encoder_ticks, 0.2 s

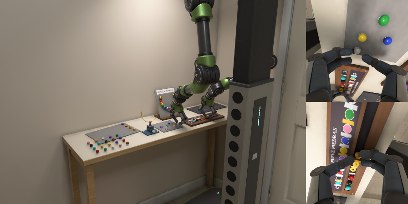R joints -45 -28 94 -36 -38 -127, 259 -105 822, 0 -6 -100, -97 -24 2, 11, tips 0 -15 129, 12 13 130, -12 15 131. L joints -23 -24 92 -18 -32 -141, 306 123 820, -5 -13 -99, 100 2 -5, 20, tips 0 19 129, 12 -18 130, -12 -18 130. Torso joints 828. Base. Camera -921 1343 1487, 74 -61 -29, -63 -77 -1
1534,1734,3113,1638,1617,606,11,0,-15,129,12,13,130,-12,15,131,1784,1771,3089,1847,1687,449,20,0,19,129,12,-18,130,-12,-18,130,828,0,0,2048

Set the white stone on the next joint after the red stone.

1530,1743,3096,1630,1623,620,8,0,-13,128,12,13,130,-12,12,130,1784,1778,3066,1838,1702,460,20,0,19,129,12,-18,130,-12,-17,130,828,0,0,2048
